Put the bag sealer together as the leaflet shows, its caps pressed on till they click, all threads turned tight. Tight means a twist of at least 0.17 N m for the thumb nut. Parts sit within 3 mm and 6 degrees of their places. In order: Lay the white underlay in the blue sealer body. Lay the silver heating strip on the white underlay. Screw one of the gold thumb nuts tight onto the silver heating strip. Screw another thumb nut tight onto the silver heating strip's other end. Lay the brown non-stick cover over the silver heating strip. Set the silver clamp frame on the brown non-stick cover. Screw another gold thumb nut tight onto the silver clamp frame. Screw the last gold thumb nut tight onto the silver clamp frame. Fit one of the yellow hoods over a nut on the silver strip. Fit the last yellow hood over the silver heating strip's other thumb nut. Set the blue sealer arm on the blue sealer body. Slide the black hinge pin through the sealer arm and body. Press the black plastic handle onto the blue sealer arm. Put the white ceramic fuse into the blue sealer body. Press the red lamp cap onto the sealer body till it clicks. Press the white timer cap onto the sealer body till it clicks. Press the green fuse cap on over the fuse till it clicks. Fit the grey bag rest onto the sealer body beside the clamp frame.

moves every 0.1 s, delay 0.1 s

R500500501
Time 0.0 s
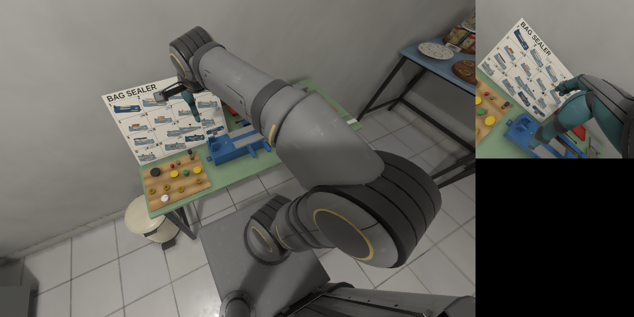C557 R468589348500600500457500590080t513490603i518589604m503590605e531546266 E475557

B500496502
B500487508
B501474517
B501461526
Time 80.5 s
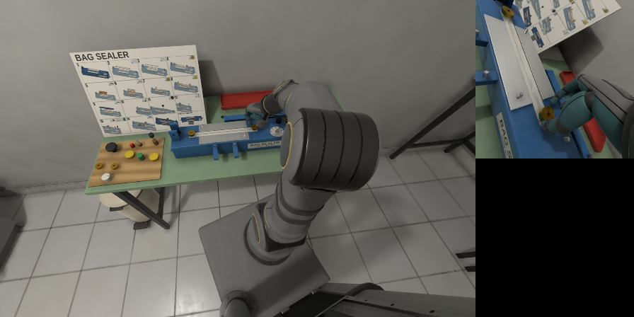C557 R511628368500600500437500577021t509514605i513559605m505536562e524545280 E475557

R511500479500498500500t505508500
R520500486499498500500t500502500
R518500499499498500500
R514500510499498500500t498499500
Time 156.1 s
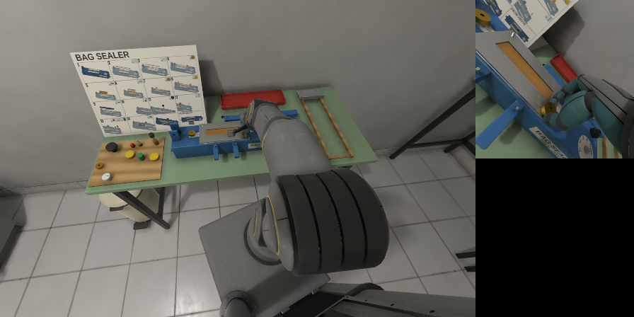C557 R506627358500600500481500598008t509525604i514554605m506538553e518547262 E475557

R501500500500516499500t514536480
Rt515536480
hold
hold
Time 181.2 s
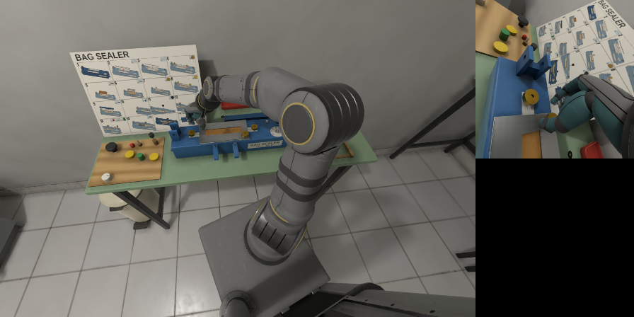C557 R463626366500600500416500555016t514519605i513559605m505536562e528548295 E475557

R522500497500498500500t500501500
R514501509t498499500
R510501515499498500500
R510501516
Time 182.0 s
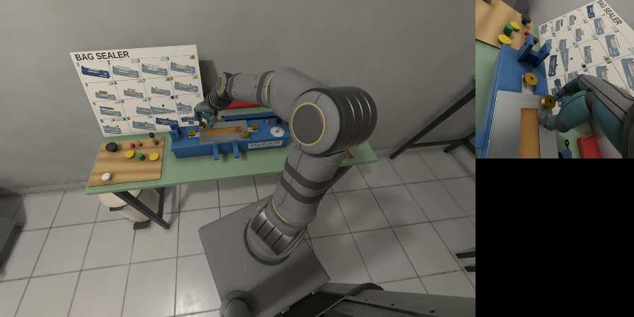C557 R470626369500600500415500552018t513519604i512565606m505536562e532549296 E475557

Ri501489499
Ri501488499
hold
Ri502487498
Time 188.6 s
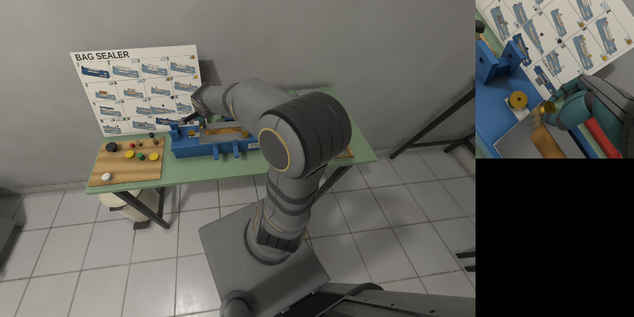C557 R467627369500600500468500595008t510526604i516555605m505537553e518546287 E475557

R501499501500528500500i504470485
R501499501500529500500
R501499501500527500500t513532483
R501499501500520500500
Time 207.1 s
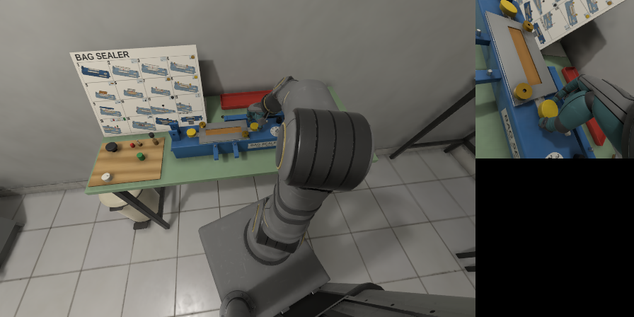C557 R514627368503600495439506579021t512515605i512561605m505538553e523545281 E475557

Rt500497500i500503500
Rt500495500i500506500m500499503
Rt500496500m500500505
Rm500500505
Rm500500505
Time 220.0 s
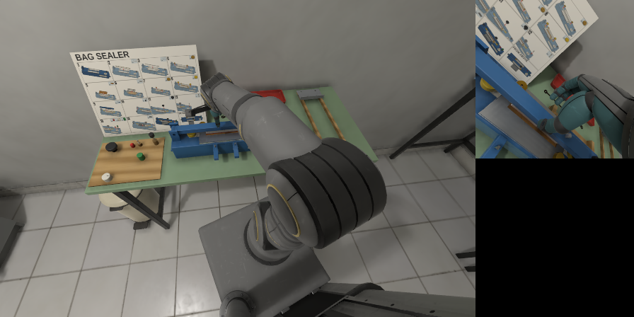C557 R482614363500600501488499599039t513513605i518566606m503565606e520545269 E475557

Rt500490501i499511501m500485490
Rt500482500i497519499m501474475
Rt500480499i496519498m502478466
Rt500485498m502487468
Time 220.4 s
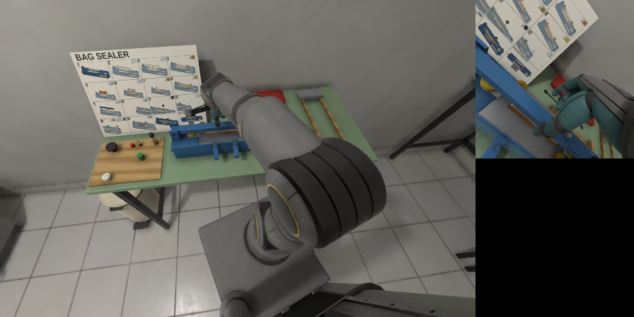C557 R482614363500600501488499599055t513494605i514586605m505539576e520545269 E475557

Ri498506498m501495484
Rm500498494
Rm500500497
hold
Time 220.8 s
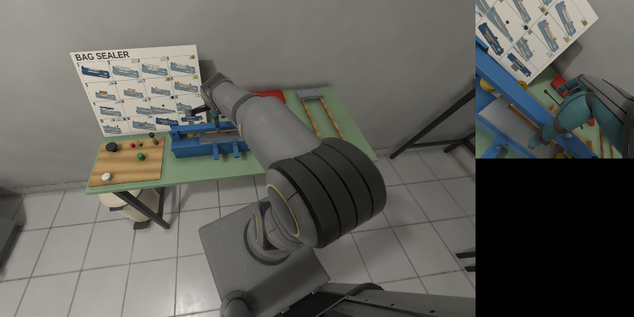C557 R482614363500600501488499599061t513489603i513589604m505537563e520545269 E475557

hold
Rm500500499
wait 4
R491499501500496500500t500504501i500496501
R481498501500492500500t500511501i500488502
R466496501500486500500t500516501i500483501
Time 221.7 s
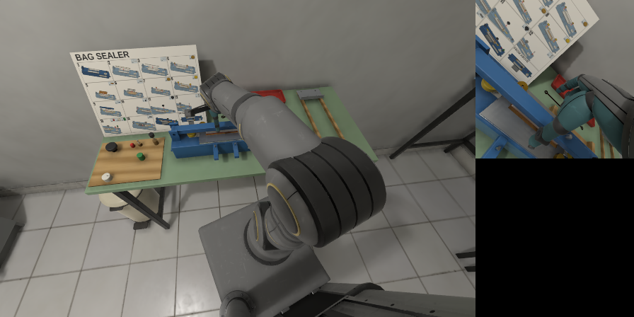C557 R479614363500600502484499599054t513494604i513585605m505537562e520545270 E475557

R457495500499482500500t500513501i500485501
R451494500499479500500t500512500i500488500
R449495500499478501500t500512500i500494500
R448496500500478501500t500505500i500495500
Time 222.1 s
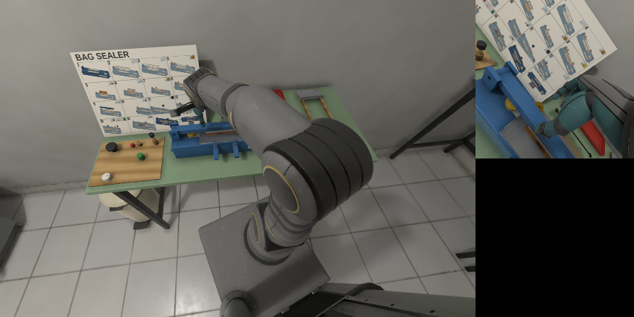C557 R464612363500600501462500593030t513510605i513568605m505537562e519545277 E475557

R448497500500478501500t500503500i500495500
R448498501500478500500t500502500
R449499501500478500500t500503500
R448500500500478501500t500502500i500497500
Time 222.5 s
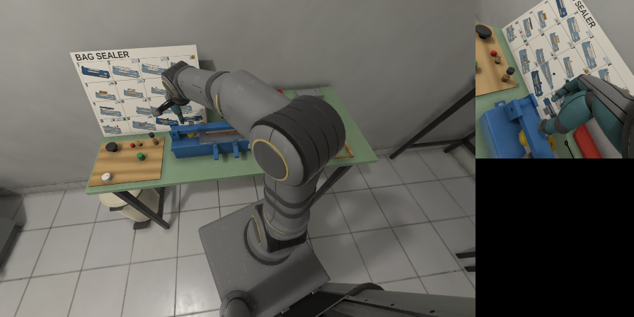C557 R443611363501600500437500577023t513514605i513563605m505537562e515546288 E475557

R449502500500478501500t500508499i500491499m500500498
R451509500500478501500t500501500i499500500m500499500
R455517501500478500500m500500501
R463529500500478500500m500500501
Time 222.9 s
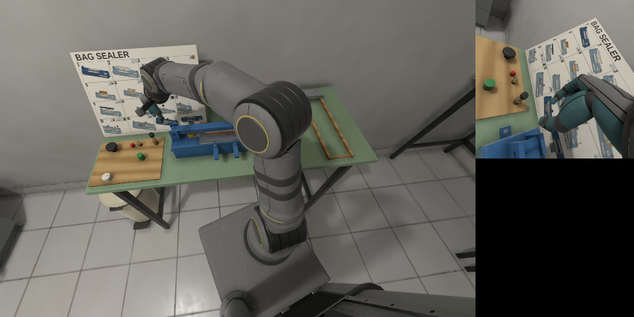C557 R428614363500600500420500561019t513517605i513561605m505536562e510551300 E475557

R471536500500479501500
R480535500500482501500i500501500
R487527501500487501500
R494516501500492500500
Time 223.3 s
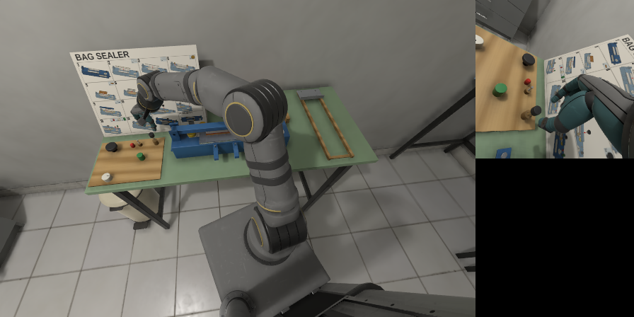C557 R419626363500600500408500540021t513516605i513563605m505537562e506557311 E475557

hold
hold
hold
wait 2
R500506500t500506500i500495500
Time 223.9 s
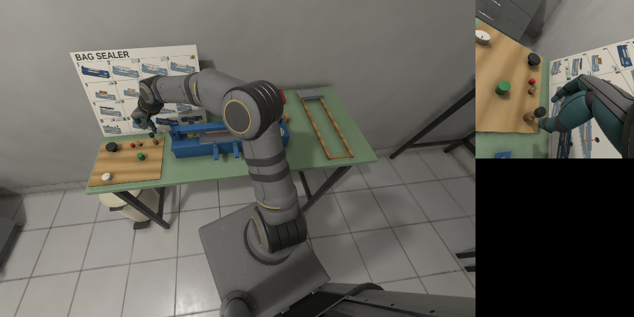C557 R419627363501600500408500538021t513516605i513563605m505537562e506558312 E475557

R500513499500501501500
R500517499t500506500i500495500
R501515500t500505500i500494500
R501509500t500505500i500494500
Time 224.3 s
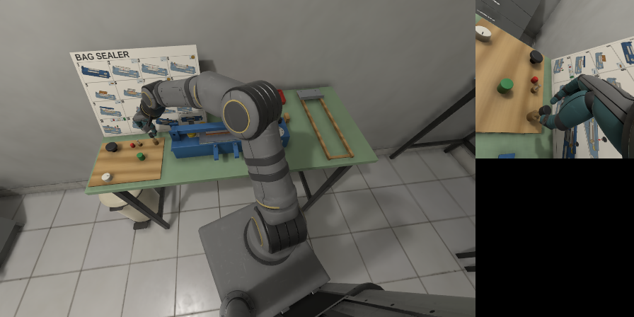C557 R419632362500600500408500539012t513522605i513557606m505537562e505559313 E475557

Rt500505500i500494500
Rt500505500i501494500
hold
Rt500506498i501493498m500500499
Rt501512495i502488495m500500497
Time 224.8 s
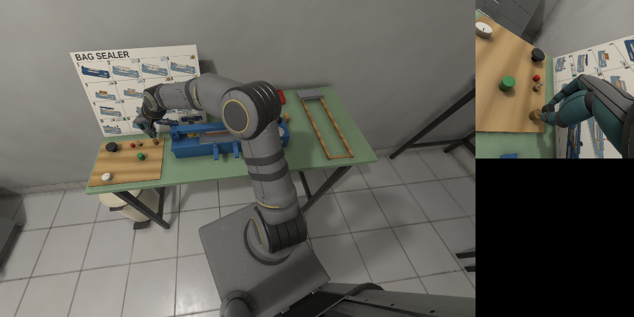C557 R419633362500600500408500539006t513526605i513552606m505537562e505559313 E475557

Rt501517493i502484493
Rm500500497
R500495501m500500497
R500490501t502516495
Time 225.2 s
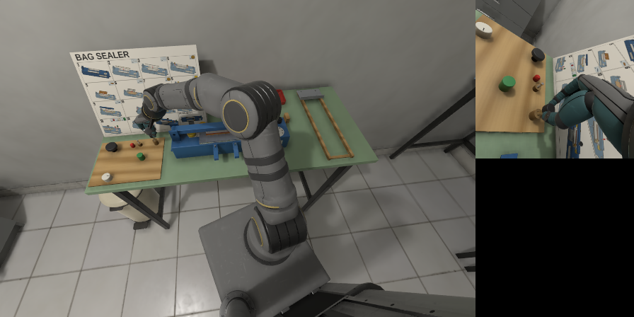C557 R419633362500600500408500539004t513527604i513551605m505537559e505559313 E475557

R500485501m500500497
R501484500
R501481500500499499500
R501479500501498498500m500500498
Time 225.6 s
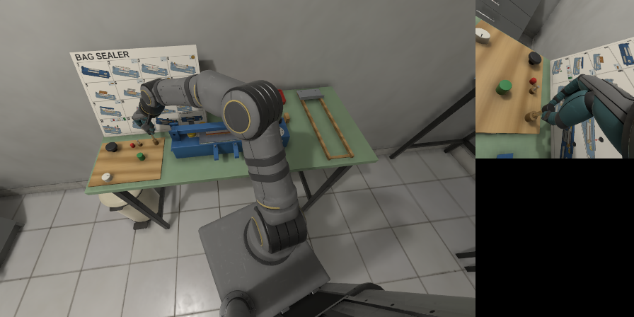C557 R419628362500600500408500539004t513527604i513551605m505537556e506558312 E475557

R501478499505494495500
R501480496509490491500
R502484493511487488500m500501498
R503486490512486487500
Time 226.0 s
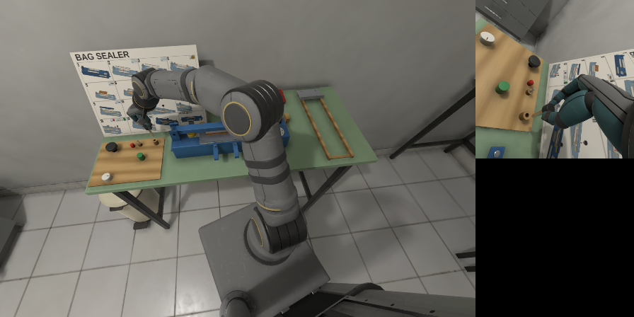C557 R419621361508599509405505530004t513527604i513551605m506537554e505557309 E475557

R505489487513485487500
R507491485513485487500
R508494484513485487500
R508496484512486487500
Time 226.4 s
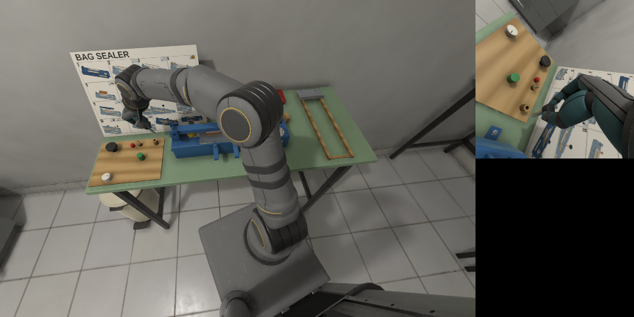C557 R422618357520594527402517514005t513527604i513551605m506538553e504554305 E475557

R508497483513486487500
R508498483513486487500
R509500483513486487500
R509500483512485487500
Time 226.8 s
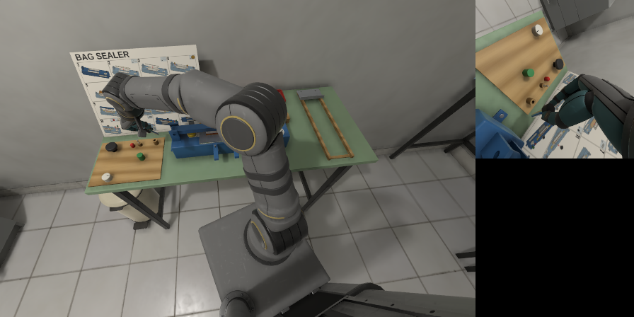C557 R425617351528583548405533500005t513527604i513551605m506538553e505552299 E475557

R509501483512485487500
R509501483512486487500
R509501483513486487500
R509501484513486487500
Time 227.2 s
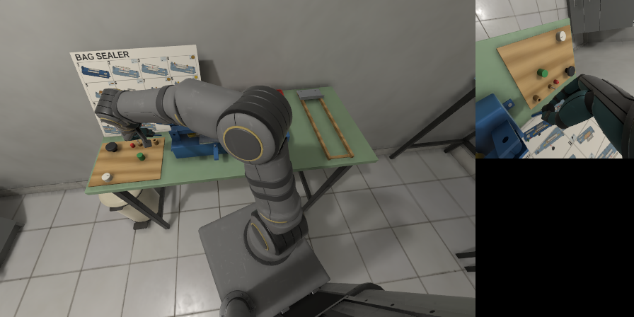C557 R428617346531570565413548490005t513527604i513551605m506538553e506549294 E475557

R510501483513485487500
R510501484512486487500
R510501484512486487500
R511502485512486487500
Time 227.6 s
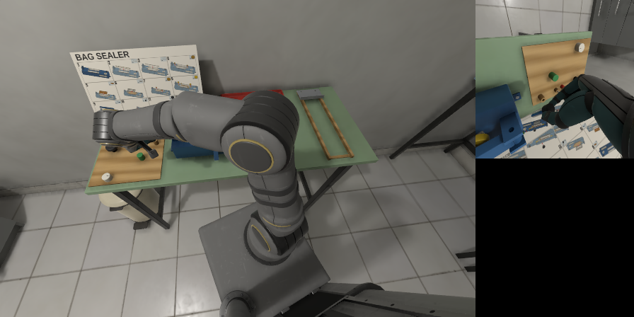C557 R431617340528554579424563484005t513527604i513551605m506538553e507548289 E475557

R512502485513486487500
R513503485513486487500
R513504487513486487500
R514505488512486487500
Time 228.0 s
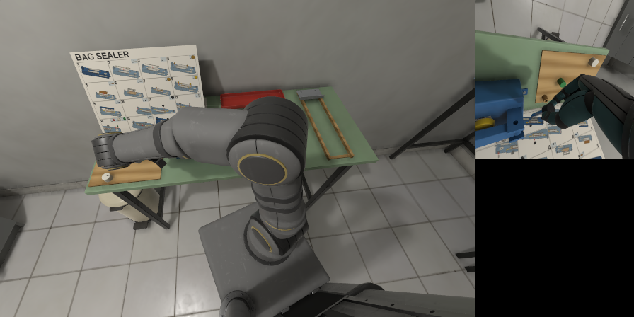C557 R435617336521539590436575483005t513527604i513551605m506538553e510547284 E475557

R516506491512486487500
R517507494513486487500
R517508498513485487500
R517509501513485487500
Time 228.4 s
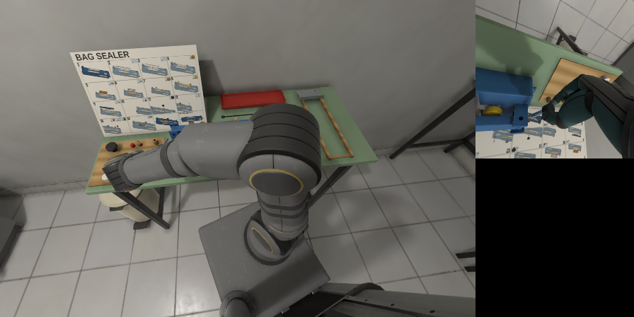C557 R440619334509522597451586486005t513527604i513551605m506538553e512546280 E475557

R517510504512486487500
R517510506512486487500
R516510506512487488500
R514509505511488489500
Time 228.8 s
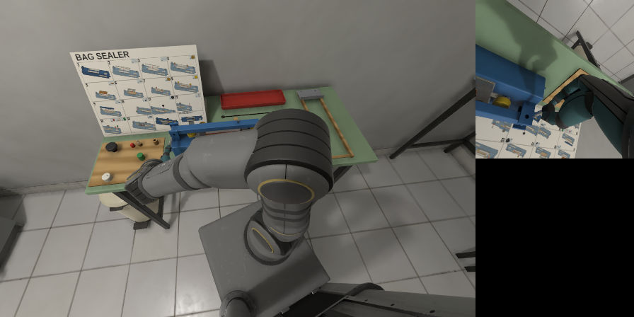C557 R445622335494507600467594492005t513527604i513551605m506538553e514545278 E475557

R510506504507492492500
hold
R502500501501499499500
hold
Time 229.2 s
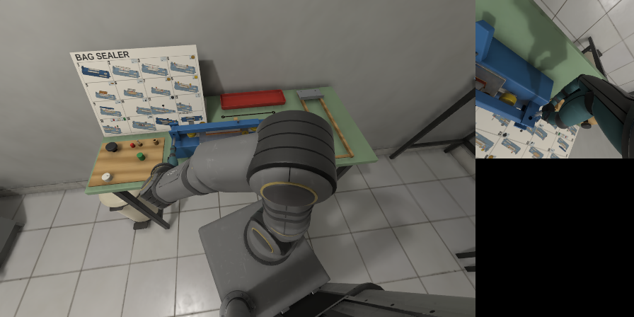C557 R447624336487501599474597496005t513527604i513551605m506538553e514545278 E475557

hold
hold
R500500502
R500500504
R499499506
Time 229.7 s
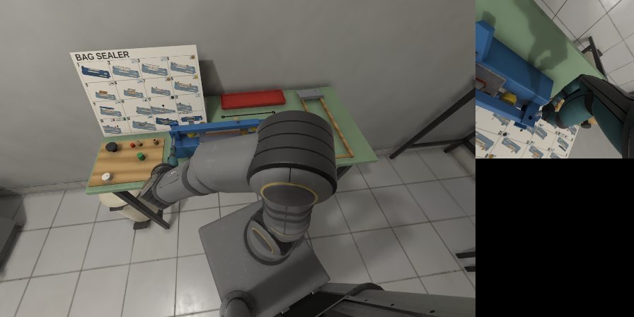C557 R447623336487500599474597496005t513527604i513551605m506538553e514545278 E475557

R499499507500501500500
R499499508
R500500508
R500500508
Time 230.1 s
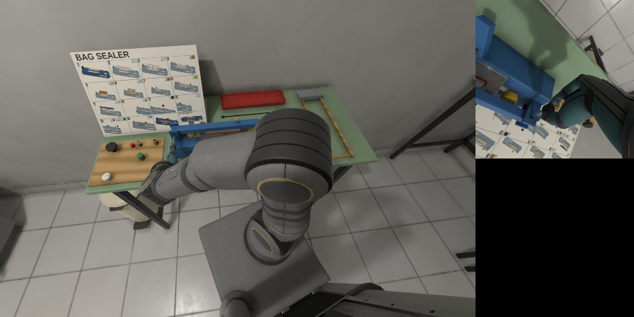C557 R446623338488500599474597497005t513527604i513551605m506538553e513546279 E475557

R499500508
R499499508
R499499508
R500500508
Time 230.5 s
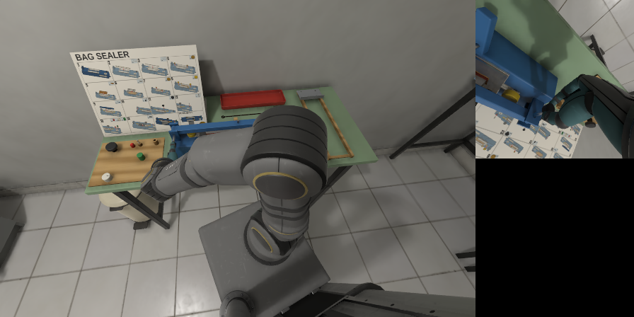C557 R446623341488500599474597497005t513527604i513551605m506538553e513546280 E475557

R501500501
hold
hold
hold
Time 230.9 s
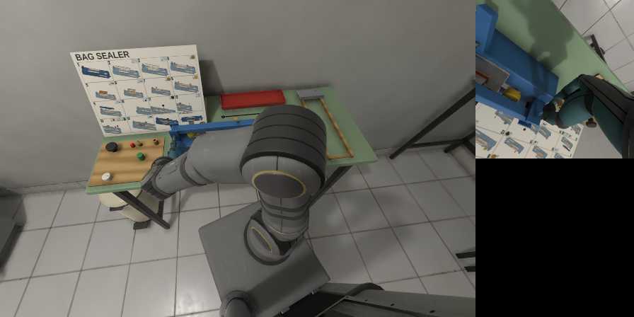C557 R446623341488500599474597497005t513527604i513551605m506538553e513546280 E475557

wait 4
R500500502
R500500503
R500500504
hold
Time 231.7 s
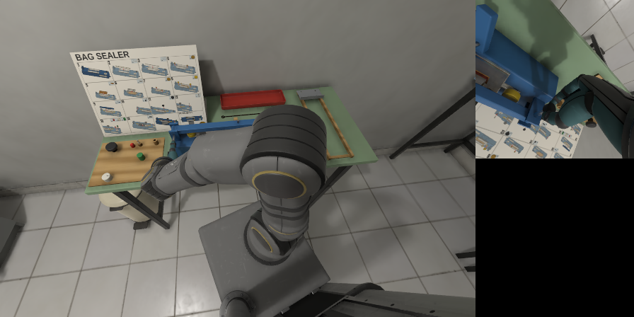C557 R446623341488500599474597497005t513527604i513551605m506538553e513546281 E475557

R500499503
hold
hold
R501500502
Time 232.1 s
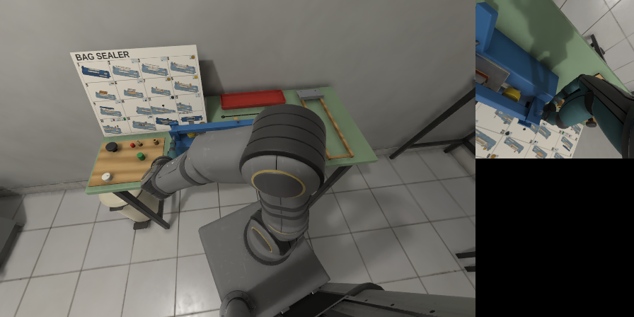C557 R446623342488500599474597497005t513527604i513551605m506538553e513546281 E475557

R501501501
hold
R500500501
R500498500
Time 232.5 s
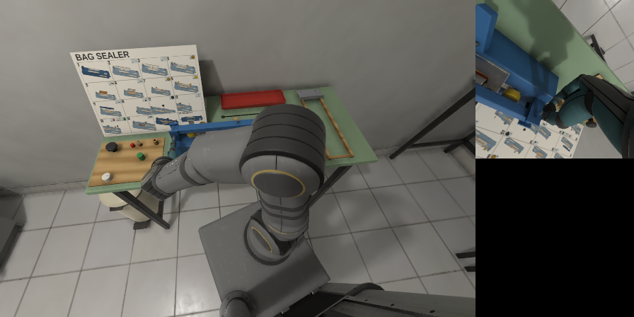C557 R446623341488500599474597497005t513527604i513551605m506538553e513546281 E475557

hold
R500499502
hold
R500500503
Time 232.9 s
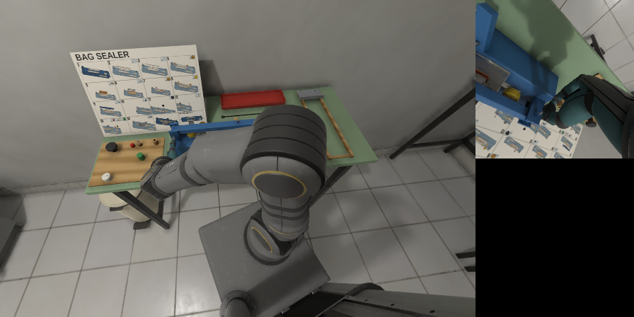C557 R446623341488500599474597497005t513527604i513551605m506538553e513546281 E475557

R500500503
hold
R501500503
R502499502
